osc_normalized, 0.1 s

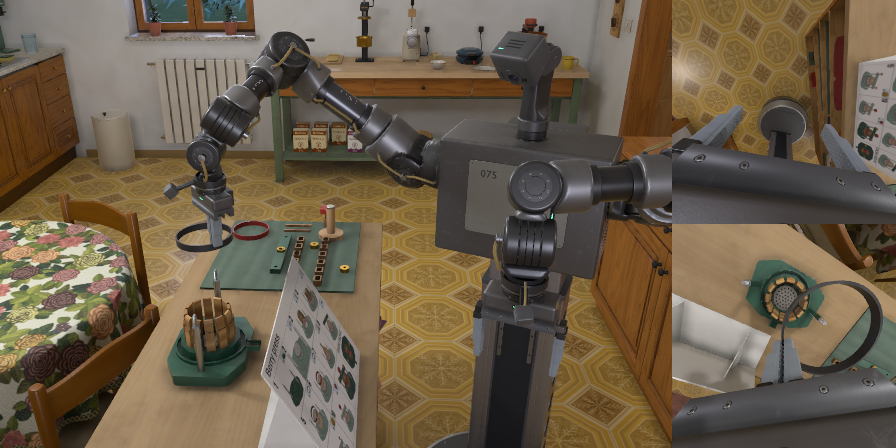R 423 -583 307, -1 -2 -100, -44 -90 2, 3. L 538 108 299, 0 1 -100, 0 -100 -1, 110. Base. Camera 1411 260 932, -80 -43 -42, -47 88 -2

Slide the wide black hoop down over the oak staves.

[0.083, 0.053, -0.083, -0.003, -0.007, 0.022, 1.00, 0.000, 0.000, 0.000, 0.000, 0.000, 0.000, -1.00, 0.000, 0.000, 0.000]
